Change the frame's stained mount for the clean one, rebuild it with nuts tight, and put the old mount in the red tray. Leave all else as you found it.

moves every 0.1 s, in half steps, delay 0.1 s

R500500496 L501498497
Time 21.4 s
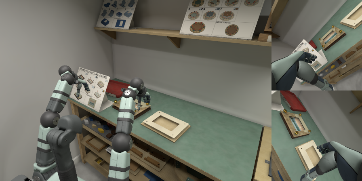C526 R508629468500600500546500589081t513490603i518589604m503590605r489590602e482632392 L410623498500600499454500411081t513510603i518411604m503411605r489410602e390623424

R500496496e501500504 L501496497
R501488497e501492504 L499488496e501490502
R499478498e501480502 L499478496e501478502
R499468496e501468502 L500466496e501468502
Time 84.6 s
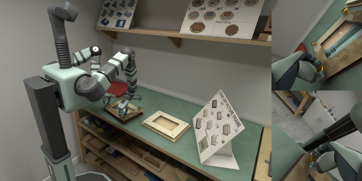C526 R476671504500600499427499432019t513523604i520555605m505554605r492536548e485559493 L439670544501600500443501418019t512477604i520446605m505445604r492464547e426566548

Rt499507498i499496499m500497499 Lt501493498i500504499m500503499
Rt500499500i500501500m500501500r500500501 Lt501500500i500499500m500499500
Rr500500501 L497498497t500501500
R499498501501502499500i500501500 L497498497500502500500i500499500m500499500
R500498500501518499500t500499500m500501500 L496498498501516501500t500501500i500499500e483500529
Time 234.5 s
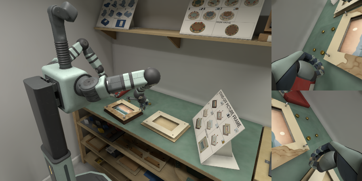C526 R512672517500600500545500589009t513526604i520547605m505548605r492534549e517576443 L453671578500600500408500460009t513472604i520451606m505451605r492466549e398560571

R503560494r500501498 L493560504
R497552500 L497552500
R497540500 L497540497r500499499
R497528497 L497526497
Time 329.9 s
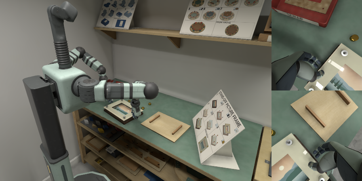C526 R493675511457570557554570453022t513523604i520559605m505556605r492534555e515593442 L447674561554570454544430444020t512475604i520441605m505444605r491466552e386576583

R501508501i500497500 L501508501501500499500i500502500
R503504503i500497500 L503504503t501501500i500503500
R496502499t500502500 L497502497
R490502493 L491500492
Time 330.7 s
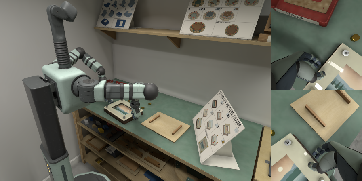C526 R493676511457570557554570454022t512521605i520556605m505556605r492534555e515593442 L447675561554570454543430444021t513477604i520444605m505444605r491466555e386577583

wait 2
L500500500
R501488499t501501500i500504501m500504500 L500486503t500504500i500496500m500496500
R504464496t501496500i500507501m500507500 L496462507t500509500i500492500m500492500r500500501e483482500
R513450507498492496500t501491499i500509500m500509499 L505450515503506500500t500510500i500491500m500491500e484474499
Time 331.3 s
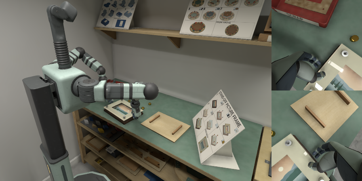C526 R494673511457570557554570454025t513522605i520559606m505559606r492534555e515591441 L447672562554570454543430444028t513481604i520441605m505440605r491466555e384575583

R522452523500480489500m500507500 L521452525511520500500
R529466542499464480500t500494500 L539466531520536499500t500503500
R533484553498450473500e492488555 L552484535527552501500
R536494564498440468500 L560494538533560500500
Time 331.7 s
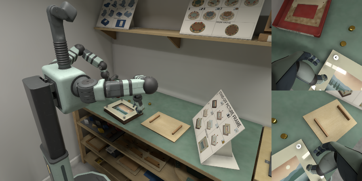C526 R500666518454577545573561469040t513513605i520565605m505566605r492534555e514586448 L454665569542576452527438426040t512487604i520435605m505434605r491466556e390569580

R537496571499436466500 L566496543534564499500
R539492575500436465500 L569494543535564498500
R539492575500438465500 L569492543535564498500
R539494575500436465500 L571492542534564499500
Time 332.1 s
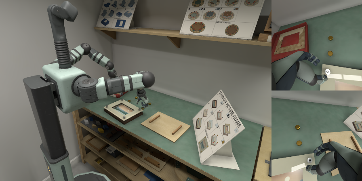C526 R509666534459588523591540509040t513513605i520565605m505566605r492534555e510583462 L468664579521588458486460409041t512487604i520435605m505434605r491466556e402567574

R539494575499436463500 L571494542534564499500
R540494574499438463500 L571496542535564498500
R539494575500436465500 L569496540535564498500
R535494571499436466500 L563496538534564499500
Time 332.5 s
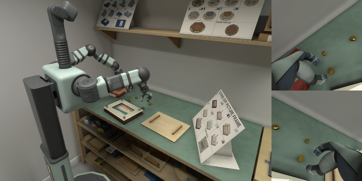C526 R519665550476597506584517552040t513513605i520565605m505566605r492534555e504581473 L484664589505597476443483419041t512487604i520435605m505434605r491466556e412570568

R531494563500436465500 L558494532534564499500
R527500553500444467500 L549500527531556499500
R522510543501458476500 L540508524524542498500
R515522531500472486500 L530522518514526497500
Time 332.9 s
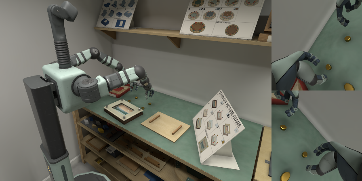C526 R526666563497600500558501581040t513513605i520565605m505566605r492534555e498584481 L495664597499600497415498447041t512487604i520435605m505434605r491466556e419575564

R509536520 L519536512507512498500
R505538510501498499500 L509540505
R501532501 L503532500
R498518496 L499518499
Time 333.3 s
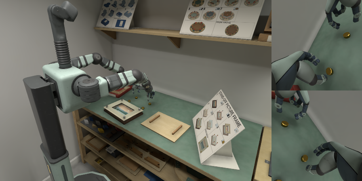C526 R528673566500600500554500584040t513513605i520565605m505566605r492534555e495591485 L498672599500600500413500451041t512487604i520435605m505434605r491466556e422584563

hold
hold
R497498497
hold
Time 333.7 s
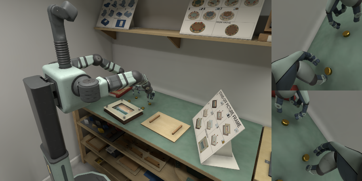C526 R528674566500600500554500584040t513513605i520565605m505566605r492534555e495592485 L498673599500600500413500451041t512487604i520435605m505434605r491466556e422585563

hold
hold
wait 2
L494498497
R497496494
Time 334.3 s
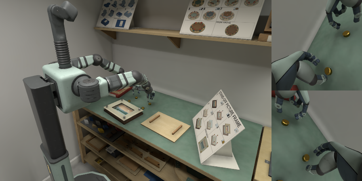C526 R528674566500600500554500584040t513513605i520565605m505566605r492534555e495592485 L498673599500600500413500451041t512487604i520435605m505434605r491466556e422585563

hold
L497496497
hold
hold
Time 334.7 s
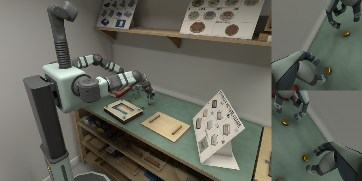C526 R528674565500600500554500584040t513513605i520565605m505566605r492534555e495591485 L498673599500600500413500451041t512487604i520435605m505434605r491466556e422585563

R499520507 L499520499
R500540514 L500540500
R498546514 L499546499
R499538507 L499538499
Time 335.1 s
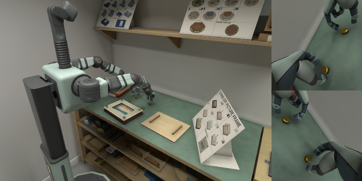C526 R528681568500600500554500584040t513513605i520565605m505566605r492534555e490600489 L498680599500600500413500451041t512487604i520435605m505434605r491466556e423592562

R497530500 L498530496
R496520496 L498518496
L497508497
R496502493
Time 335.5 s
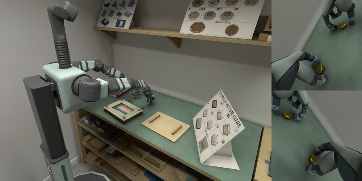C526 R528686569500600500554500584040t513513605i520565605m505566605r492534555e485606491 L498685599500600500413500451041t512487604i520435605m505434605r491466556e423597560

hold
hold
hold
Rt500505500i500497500m500496500 Lt500496500i500503500m500503500
R496500493t500509500i500493500m500493500 Lt500492500i500507500m500507500
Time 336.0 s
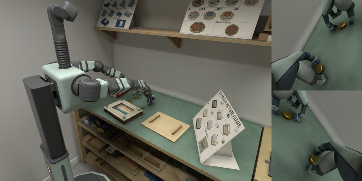C526 R528686569500600500554500584040t513512605i520565605m505565605r492534555e484607492 L498685599500600500413500451039t513487604i520435605m505435605r491466556e423597560

Rt500512500i500490500m500490500 L499498499t500489500i500510500m500510500
R497498494t500506499i500499500m500498499 L499498501t500498500i500500501m500501500
R498498496t501513497i500495499m500495498r500500498 Lt501493499i500502500m500503499r500500499
Rt502518495i499492498m500492497 L497498500t501486496i499506498m500506498r500500497
